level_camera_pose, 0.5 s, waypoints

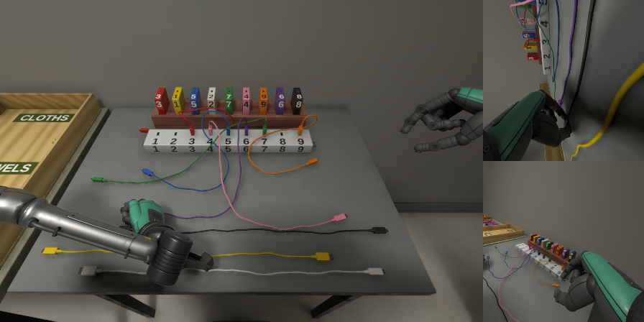R 308 284 298, -58 81 3, -33 -27 91, 13, tips 15 27 124, 15 66 125, 6 44 74, -10 41 66, -21 39 59. L -254 507 226, -77 63 0, 1 2 -100, 5, tips 14 -34 124, 15 -63 127, 7 -44 73, -10 -41 64, -22 -40 58. Base. Head 0 44. Camera 519, 0 76 65, 100 0 0
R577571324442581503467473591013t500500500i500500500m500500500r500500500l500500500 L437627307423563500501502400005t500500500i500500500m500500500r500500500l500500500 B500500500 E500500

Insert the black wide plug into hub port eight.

R577571325442581503467474591013i499501500l500500501 L436624306423564500501500400000t502490498i503516495m500500494r500500494l501500496
